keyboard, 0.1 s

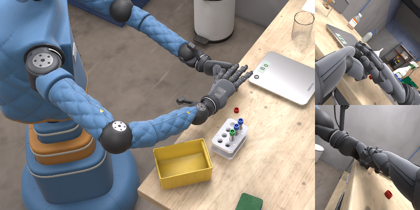R 141 1404 1151, 34 83 44, 56 -55 61, 27, tips 58 103 74, 33 141 98, 6 153 101, -22 144 97. L 149 1366 1141, 19 9 -98, -98 0 -19, 0, tips 16 -42 120, 24 -54 125, 6 -51 124, -14 -42 56. Camera 1409, -6 78 62, 100 7 0

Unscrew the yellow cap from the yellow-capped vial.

R> d1 f1 s1 x1 middle 0 0 1 L> w1 thumb 0 1 0 index 0 -2 0 middle 0 -1 0
